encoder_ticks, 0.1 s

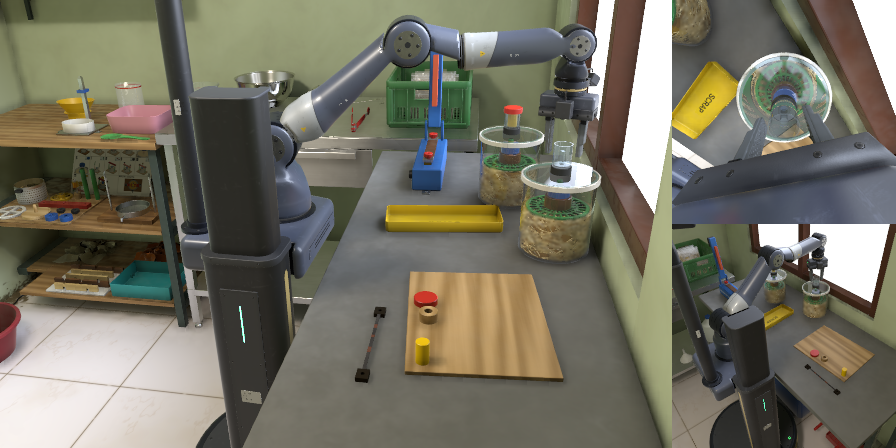R joints 82 59 28 0 93 116, 148 -630 244, 0 0 -100, -32 -95 0, 54. Torso joints 574. Base. Camera -1236 -492 681, 88 24 -41, 25 -97 -5
2982,2724,2363,2049,3106,3372,54,574,0,0,2048

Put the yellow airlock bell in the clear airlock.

2981,2723,2331,2049,3140,3373,54,574,0,0,2048
